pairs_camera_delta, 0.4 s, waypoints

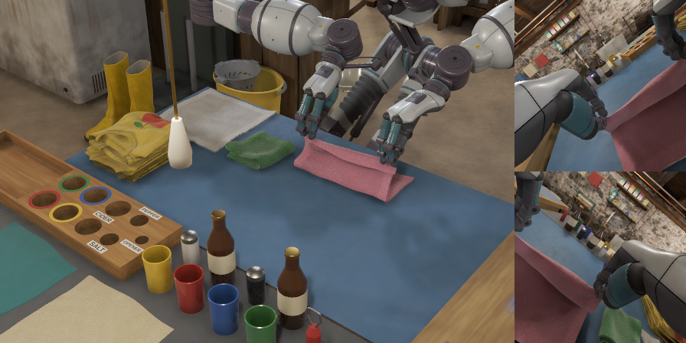R 133 -100 1790, -23 94 26, -48 13 -87, 0, tips 21 56 150, 30 68 154, 6 68 153. L 306 -32 1680, -22 94 27, 69 -4 72, 0, tips 22 -51 151, 31 -69 154, 6 -66 153. Base. Camera 1805, -3 -83 -55

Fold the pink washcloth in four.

R: position x=+26 y=+9 z=+43 rotation rx=-4.6 ry=-2.6 rz=+4.1 thumb thumb_x=+2 thumb_y=+16 thumb_z=-7 index index_x=-1 index_y=-15 index_z=-6 middle middle_x=+1 middle_y=-5 middle_z=-2 | L: position x=+26 y=+7 z=+42 rotation rx=-5.0 ry=-2.5 rz=+3.9 thumb thumb_x=+2 thumb_y=-20 thumb_z=-8 index index_x=-2 index_y=+15 index_z=-6 middle middle_x=+1 middle_y=+4 middle_z=-2 | base forward=+0 left=+0 turn_left=+0.0
